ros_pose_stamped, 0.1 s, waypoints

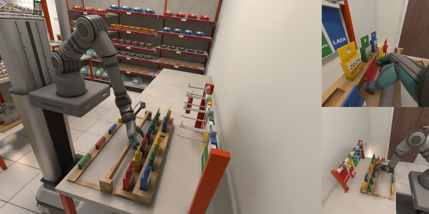R 512 -148 846, 71 1 -71, 0 -100 0, 45, tips 13 10 105, 18 67 106, 3 68 105. Base. Camera 650 -632 1313, -15 86 -48, 97 23 11
pose: {position: {x: 0.5122, y: -0.1479, z: 0.8461}, orientation: {x: -0.924, y: -0.001, z: -0.382, w: 0.003}}
gripper: {position: 0.0451}
thumb: {thumb_x: 0.0127, thumb_y: 0.0099, thumb_z: 0.1046}
index: {index_x: 0.0180, index_y: 0.0673, index_z: 0.1057}
middle: {middle_x: 0.0035, middle_y: 0.0679, middle_z: 0.1054}
base: {forward: 0.0000, left: 0.0000, turn_left: 0.000}

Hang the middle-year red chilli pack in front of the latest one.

pose: {position: {x: 0.5125, y: -0.1481, z: 0.8461}, orientation: {x: -0.924, y: -0.002, z: -0.383, w: 0.000}}
gripper: {position: 0.0311}
thumb: {thumb_x: 0.0130, thumb_y: 0.0205, thumb_z: 0.1037}
index: {index_x: 0.0177, index_y: 0.0602, index_z: 0.1053}
middle: {middle_x: 0.0034, middle_y: 0.0638, middle_z: 0.1052}
base: {forward: 0.0000, left: -0.0001, turn_left: 0.000}
